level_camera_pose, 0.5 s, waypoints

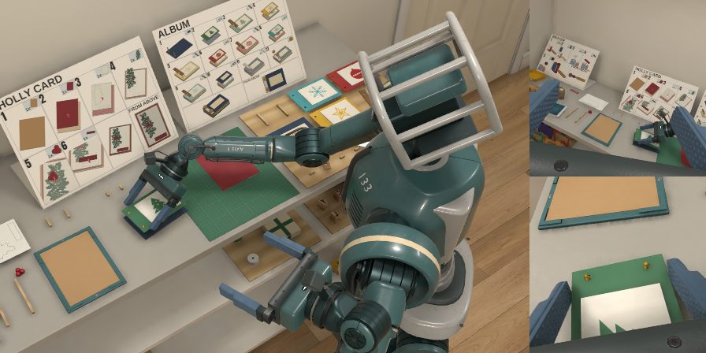R -294 1426 1127, -59 59 -55, -69 -1 73, 94. L -15 961 655, -82 7 57, 57 -1 82, 110. Base. Camera 2287, 1 75 66, 100 -1 0
R427857532441559445431499573094 L496740414418507557557499582110 B500500500

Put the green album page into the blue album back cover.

R427863532441559445431499573084
